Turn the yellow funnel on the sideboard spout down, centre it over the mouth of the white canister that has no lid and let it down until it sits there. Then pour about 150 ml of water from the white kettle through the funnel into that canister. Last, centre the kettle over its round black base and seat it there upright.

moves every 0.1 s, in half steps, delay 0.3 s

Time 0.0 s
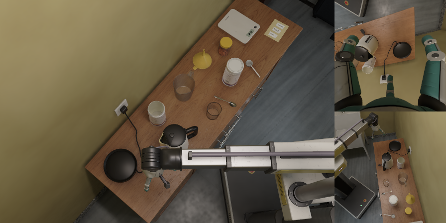C570 R480833301500600500401500489142t500418647i571541647m429541647e505771303

hold
R504500507501504501500t500504500i497498500m503498500
R506500519501508504500t500507500i494497500m506497500
R516498540503516509500t500510500i492495500m508495500
R523498563505526514500t500510500i491495500m509495500
R530496585506536519500t500508500i491495500m509495500
R535494599506544521500t500506500i491495500m509495500
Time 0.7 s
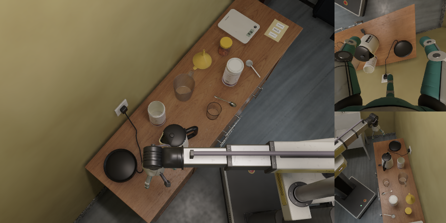C570 R481833306497600501400497495133t500426647i564537647m436537647e508771306

R537492607508546523500t500505500i491495500m509495500
R539490609508546523500t500506500i491495500m509495500
R537488607508546523500t500507500i491495500m509495500
R537486607506544524500t500507500i491494500m509494500
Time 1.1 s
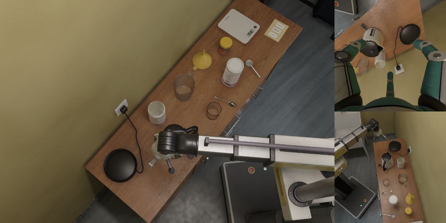C570 R487832326483598509405482524109t500435647i553531647m447531647e523771319

R539484606506542524500t500508500i490494500m509494500
R540484605505542523500t500508500i490494500m510494500
R540482605505542523500t500508500i491495500m509495500
R540482605505542523500t500508500i496498500m505498500
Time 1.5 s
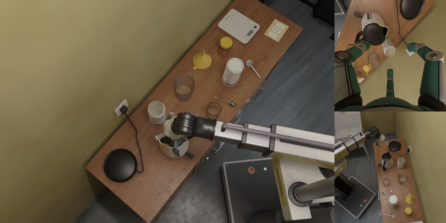C570 R494829346472594518419467549089t500443647i544525647m456525647e534771329

R542480606505542523500t500509500i497498500m504498500
R542478603505542526500t500506500
R542478603505542526500t500505500
R542478603503540524500t500502499i497498499m502499499
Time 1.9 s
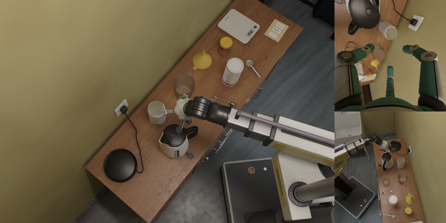C570 R503825372464587533448452571067t500455647i535520647m466520647e549771344

R542476603503540524500t500506499i493496498m506496498
R543476602505540526500t500503500i500500499m500500499
R543474602505540526500i502501500m498501500
R543476602503538527500i503502501m497502501
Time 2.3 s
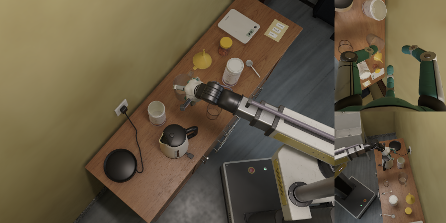C570 R512820395460580546481444581058t500461646i531518646m469518646e559771355

R545476603502538526500
R546476602505536526500
R546474599505536526500
R546474599503536527500
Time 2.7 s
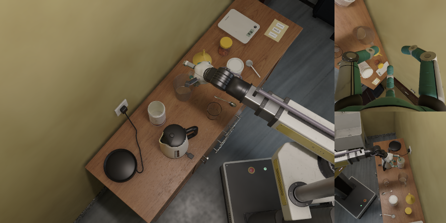C570 R520816414460572557511442581059t500462647i533519646m467519646e565771364

R547474601503536527500
R547474601503536527500
R549474599502536528500
R549476599502536528500
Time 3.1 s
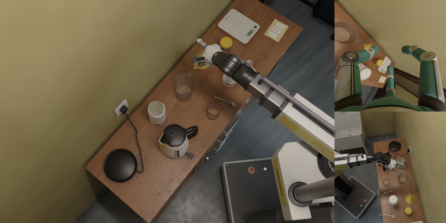C570 R531810439464562570547447571060t500462647i533519647m467519647e572772380

R546478594503532527500
R541480582505528523500
R530484562504522519500
R520488542504516513500
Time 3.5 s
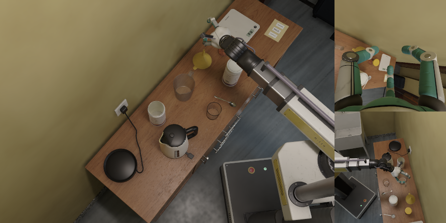C570 R542805460471555578572459556060t500462647i533519647m467519647e577771393

R512494522501508507500
R504498507
hold
hold
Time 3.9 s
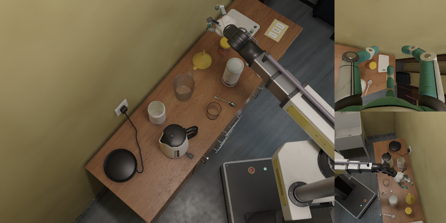C570 R547802470475551583582466546060t500462647i533519647m467519647e578771400

hold
R500504500
R500510500e499512499
R500518500e499520499
R500524500e499526499
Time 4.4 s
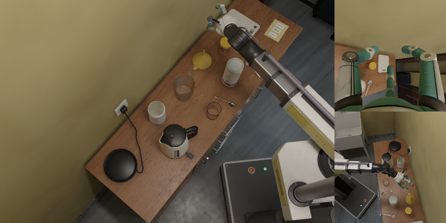C570 R547802470475550583582466546060t500462647i533519647m467519647e578771400

R500532500e499534499
R500540500e499540499
R500546500e500544500
R500550500e499546501
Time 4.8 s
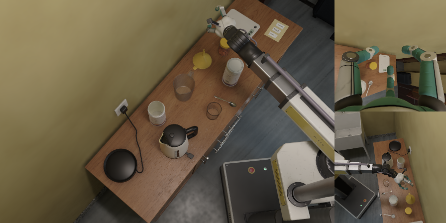C570 R547808470475550583582466546060t500462647i533519647m467519647e578777400

R501556499e497546503
R500556500e498544504
R501554501e497544503
R501550501e499544501
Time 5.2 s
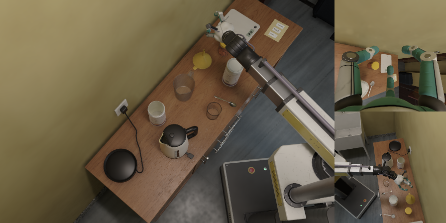C570 R547818470475551582582467546060t500462647i533519647m467519647e578786400

R500550500e500544500
R500550500e499544499
R500550500e499544499
R500550500e499544499
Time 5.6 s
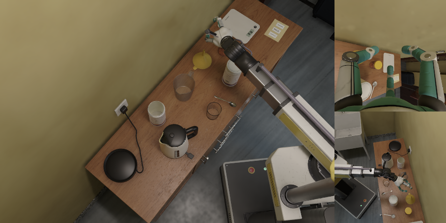C570 R547828470475552582582467546060t500462647i533519647m467519647e578796401

R500550500e499544499
R500550500e499544499
R501550499e500544500
R501550499e500544500
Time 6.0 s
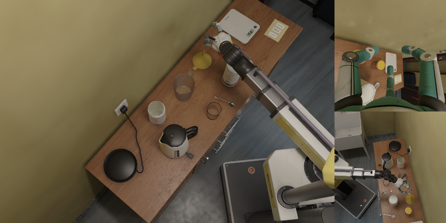C570 R547838470475552582582467546060t500462647i533519647m467519647e578806401

R500552500e499544501
R500552500e497544503
R500548500e499544501
R500548500e500544500
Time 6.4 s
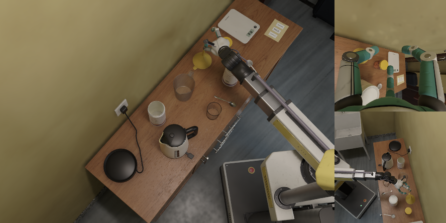C570 R547848470475552582582467546060t500462647i533519647m467519647e578816401

R500550500e499544501
R500550500e499544501
R500550500e499544501
R500552500e499544501
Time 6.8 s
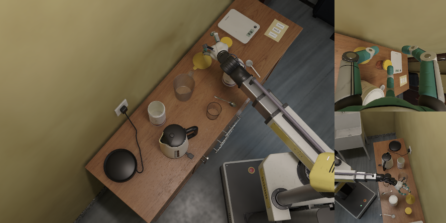C570 R547857470475552582582467546060t500462647i533519647m467519647e578824401

R500552500e499544501
R501552501e499544501
R501548501e500544500
R500550500e499544501
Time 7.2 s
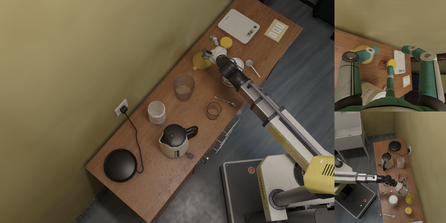C570 R547868470475552582582467546060t500462647i533519647m467519647e578836401

R500550500e499544499
R500550500e497544500
R500550500e499544499
R500550500e499544499
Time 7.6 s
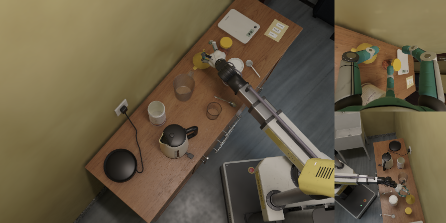C570 R547878470475552582582467546060t500462647i533519647m467519647e578846401

R500548500e499544499
R500544500e500544497
R501538499e500544494
R501528499e500534497
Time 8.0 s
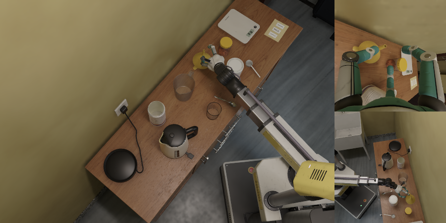C570 R547887470475552582582467546060t500462647i533519647m467519647e578854401

R500520500e499522499
R500512500e497514500
Re499506499
R500500500
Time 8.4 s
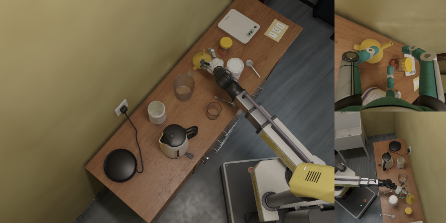C570 R547894470475550583582466546060t500462647i533519647m467519647e578864400

hold
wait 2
R494508508496500498500
R489518518492500497500
R482532531485500495500
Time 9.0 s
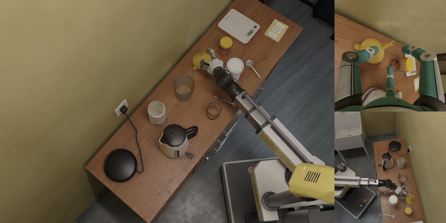C570 R547895470475550583582466546060t500462647i533519647m467519647e578864400

R479540536478500494500t500502500i498499500m502499500
R480542538475500493500t500505500i495498500m504497500
R485536533478500494500t500505500i495498500m504497500
R489530527482500495500t500505500i496497500m504497500
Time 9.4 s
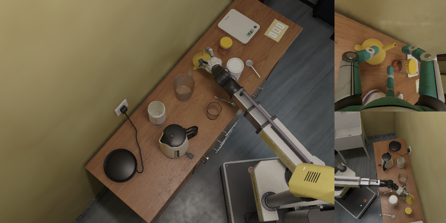C570 R544900474476558578582468548059t500462647i533519647m467519647e573865409

R492528521485500495500t500502499i493496499m503499499
R494524517486502497500t500505498i483491496m507497497
R497520511489502497500t500506498i475487496m508496497
R497518508t500506498i472485495m508496497
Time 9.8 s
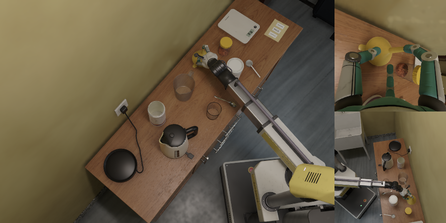C570 R541906480479569569580472553058t500468647i542523648m472516647e569864419

R498518507492500497500i470485495m505497498
R498518507490500498500t500503499i469485495m504497499
Rt500503499i468484494m504498499
Rt500503499m504498499
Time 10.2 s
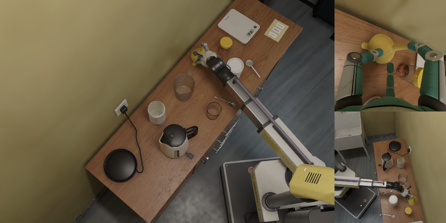C570 R541907482480570569580472553051t500475644i546524647m480512643e568865420

Ri468484494
hold
Ri468484494
hold
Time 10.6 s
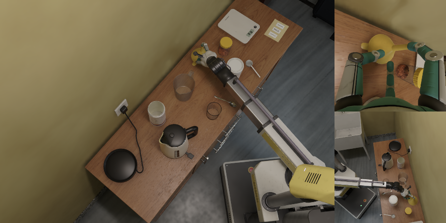C570 R541907482479570569580472553044t500478643i545524647m485509642e568865420

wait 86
R497512506493500498500t500499501i470485495m498501501
R497504506500500500500t500492502i477489497m491505503
R497490506507500502500t500483503i488495499m482510504
R498478504513500505500t500482503i494499500m481511504
R499472501515500505500
R500470500515500505500
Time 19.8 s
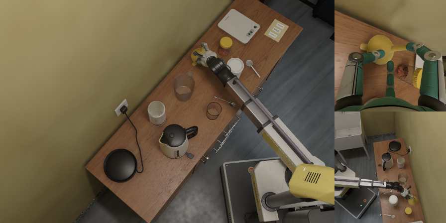C570 R540906483479567571580471552047t500474644i540521647m480512644e569865419

R500476500511500503500
R500484500507500502500
R500492500504500502500
hold
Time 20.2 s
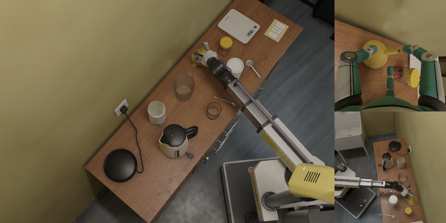C570 R540900483476558578582468548067t500459647i536521647m464521647e570864416

hold
hold
R498504507499500499500t500502499i498499499m502499499
R497510514496500498500t500506499i493496499m506496499
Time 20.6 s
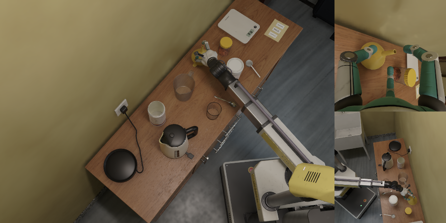C570 R540899483476556579582468548067t500458647i536521647m464521647e570864415

R494520520490500498500t500502500i499499500m501499500
R494526522485500495500t500503500i497498500m503498500
R495526518483500494500t500499500i502501500m499501500
R497522511486500497500t500499500
R498514504490500498500
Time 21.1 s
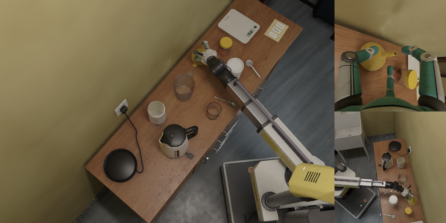C570 R539901486477559577581469549059t500462646i532519646m467519646e569865419

R500510503493500498500
hold
hold
hold
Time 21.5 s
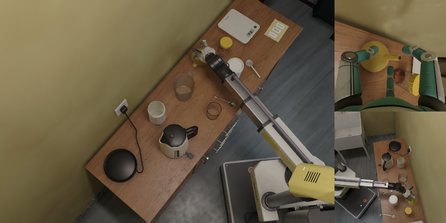C570 R538906488479567571581471552061t500462646i534520646m467520646e567865425

Rt500503500i497498500m502498500
Rt500504500i496497500m504498500
Rt500504500m504498500
Rt500504500i496498500m504498500
Rt500504500i496498500m504498500
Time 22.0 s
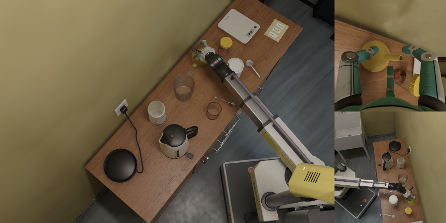C570 R538906488479568570580471552057t500464646i532518646m468518646e567865425

Rt500504500i496498500m504498500
Rt500504500i496498500m503498500
Rt500504500i496498500m503498500
Rt500504500i496498500m503498500
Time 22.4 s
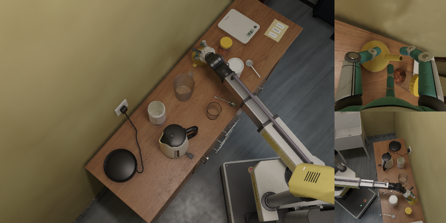C570 R538906488479568570580471552047t500469646i527516646m473516646e567865425

Rt500504500i496498500m503498500
Rt500504500i496498500m503498500
Rt500504500i496498500m503498500
Rt500504500i496497500m503498500
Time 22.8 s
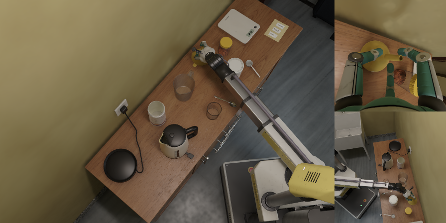C570 R538906488479568570580471552037t500474646i523513646m476514646e567865425

Rt500504500i496497500m504498500
Rt500504500i496497500m504498500
Rt500504500i496498500m504498500
Rt500504500i496498500m504498500
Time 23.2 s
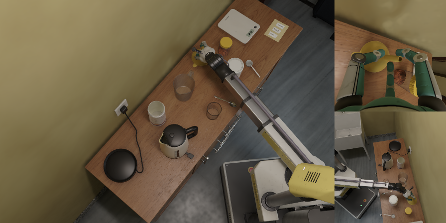C570 R538906488479568570580471552027t500479646i518511647m480512646e567865425

Rt500504500i495498500m504498500
Rt500504500i495497500m499500500
Rt500502499i496497498m503497498
Rt500506497i491494494m510494495
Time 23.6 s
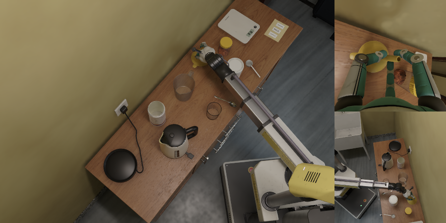C570 R538906488479568570580471552019t500483647i515509647m484510647e567865425

Rt500507496i490494493m512493494
Ri492496495m510494495
hold
Rm508493496
hold
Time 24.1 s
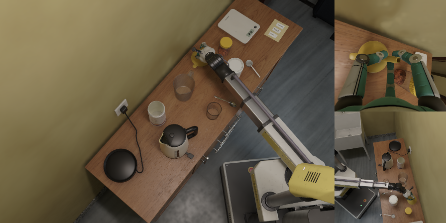C570 R538907488479568570580471552015t500485646i512507645m485509646e567865426

hold
R503494494503502500500
R506486489507502502500t500507496i492496496m509492495
R511474476515502505500t500508496
R514464465524502505500m510491495
R513452450530504505500m510491494
R510446444531506507500t500508496m510490494
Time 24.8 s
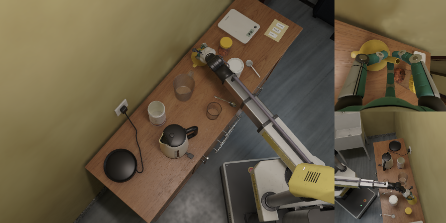C570 R540904486479564574581470550013t500485645i510506645m485509646e568864421

R507450452527514505500t500509496
R504460463521522505500m511490493
R512470466515518510500i494496497
R525478463511510515500
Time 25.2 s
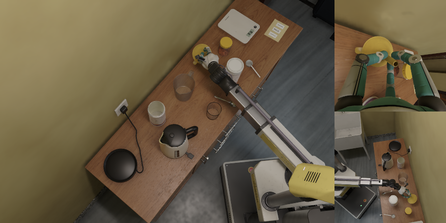C570 R542893476481547586585464538013t500485645i509506644m485509646e570864404

R527484470507506510500m511489493
R516490482505504506500t499510495
R507496493t499511495m512488492
Rt499511495
